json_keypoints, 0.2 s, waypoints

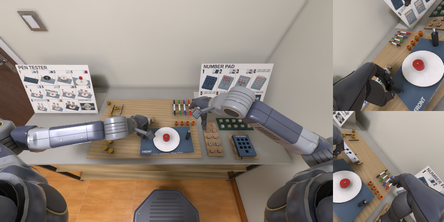R 439 -138 212, 0 0 -100, 94 34 0, 96, tips 15 -12 123, 21 106 124, 4 106 125, -13 107 122, -28 104 102. L 409 114 123, -2 3 -100, -96 29 3, 10, tips 15 -32 124, 25 -56 125, 6 -59 125, -10 -43 56, -22 -42 51. Base. Head 0 52. Camera 109 0 673, 62 0 -79, 0 -100 0
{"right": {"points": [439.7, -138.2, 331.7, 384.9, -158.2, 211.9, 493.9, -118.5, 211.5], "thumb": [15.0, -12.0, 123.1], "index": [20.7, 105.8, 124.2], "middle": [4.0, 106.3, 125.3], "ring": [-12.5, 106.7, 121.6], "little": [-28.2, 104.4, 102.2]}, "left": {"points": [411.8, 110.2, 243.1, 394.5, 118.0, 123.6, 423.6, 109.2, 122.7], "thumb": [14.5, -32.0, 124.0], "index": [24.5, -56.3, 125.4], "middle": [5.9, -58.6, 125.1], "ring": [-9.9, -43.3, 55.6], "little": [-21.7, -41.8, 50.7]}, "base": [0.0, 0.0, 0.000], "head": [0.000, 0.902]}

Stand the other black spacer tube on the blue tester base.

{"right": {"points": [438.8, -138.5, 331.8, 384.7, -158.0, 211.6, 493.6, -118.1, 212.0], "thumb": [14.9, -12.0, 123.1], "index": [21.1, 105.6, 124.3]}, "left": {"points": [410.6, 109.8, 206.2, 398.3, 115.9, 86.6, 417.4, 110.1, 86.0], "thumb": [16.7, -44.0, 120.4], "index": [22.7, -49.3, 122.8], "middle": [5.6, -52.8, 122.7], "ring": [-10.0, -43.6, 55.5], "little": [-21.3, -41.8, 50.6]}, "base": [0.2, 0.2, 0.000]}
